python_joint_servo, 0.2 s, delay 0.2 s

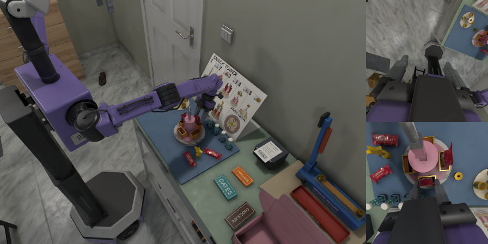R joints 104 24 34 52 -8 -102 -137, 568 -311 101, -38 1 -93, 4 100 0, 38. L joints 157 34 55 78 16 -144 93, 443 226 543, 0 0 -100, 0 -100 0, 94. Torso joints 790. Base. Camera -56 -882 1056, 43 48 -76, 74 -67 0
right.servo_j([1.813, 0.412, 0.595, 0.903, -0.139, -1.786, -2.398])
right.gripper.move(0.038)
left.servo_j([2.739, 0.599, 0.968, 1.362, 0.272, -2.514, 1.623])
left.gripper.move(0.094)
torso.move(0.790)
base.move(0.000, 0.000, 0.000)

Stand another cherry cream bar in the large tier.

right.servo_j([1.810, 0.410, 0.595, 0.900, -0.141, -1.784, -2.400])
right.gripper.move(0.053)
left.servo_j([2.737, 0.597, 0.968, 1.360, 0.272, -2.514, 1.623])
